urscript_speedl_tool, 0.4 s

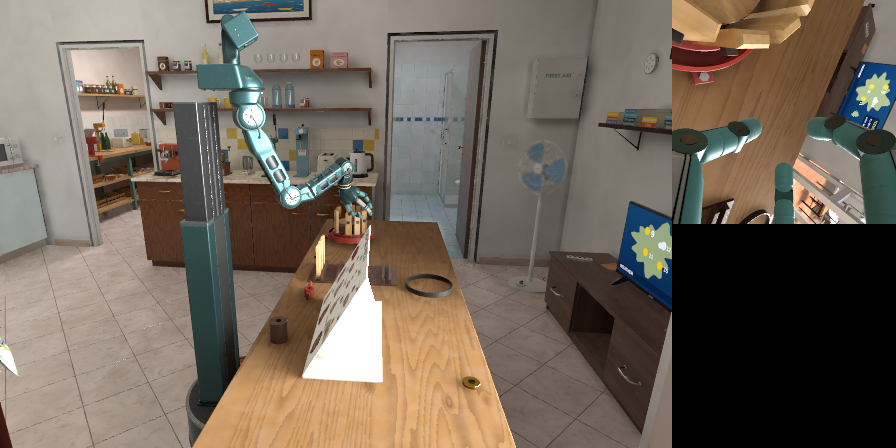R 134 461 1797, 67 71 20, 74 -64 -21, 48, tips 0 -32 152, 28 16 152, -28 16 152. Base. Camera 635, 0 28 96, 100 0 0

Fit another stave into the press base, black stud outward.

speedl(in_tool([-0.196, -0.035, -0.115, 0.15, -0.57, 1.66]), a=5)
rq_move(172)
set_thumb([0.000, 0.000, 0.000])
set_index([0.000, 0.000, 0.000])
set_middle([0.000, 0.000, 0.000])
set_base([0.000, 0.000, 0.000])
